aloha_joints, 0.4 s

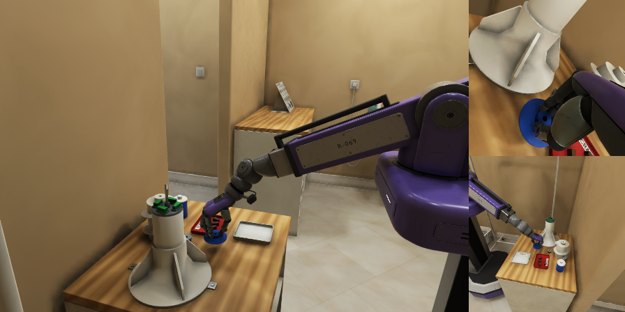R joints 14 63 37 39 -40 -68, 587 -45 61, 0 -1 -100, 88 48 0, 17, tips 15 30 122, 21 61 123, 4 64 123, -12 58 120, -28 60 108. Torso joints 700. Camera 304 723 584, 27 -91 -30, -96 -29 2
[0.242, 1.092, 0.037, 0.674, -0.699, -1.181, 0.19, 0.015, 0.030, 0.122, 0.021, 0.061, 0.123, 0.004, 0.064, 0.123, -0.012, 0.058, 0.120, -0.028, 0.060, 0.108, 0.700]

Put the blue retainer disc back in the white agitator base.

[0.140, 1.305, 0.016, 0.443, -0.776, -0.759, 0.03, 0.016, 0.046, 0.116, 0.020, 0.053, 0.121, 0.004, 0.057, 0.121, -0.012, 0.058, 0.120, -0.028, 0.060, 0.108, 0.700]
